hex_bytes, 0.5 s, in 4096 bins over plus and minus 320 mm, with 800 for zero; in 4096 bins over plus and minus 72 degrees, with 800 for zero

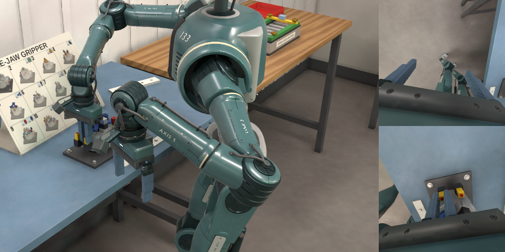R -294 859 1462, 1 100 1, -82 0 57, 11. L -106 707 1012, 1 100 1, -58 0 82, 110. Base. Camera 945, 1 48 88, 100 -3 0

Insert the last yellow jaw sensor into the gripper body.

8008007EC800800800C36800800800800800800000800800800
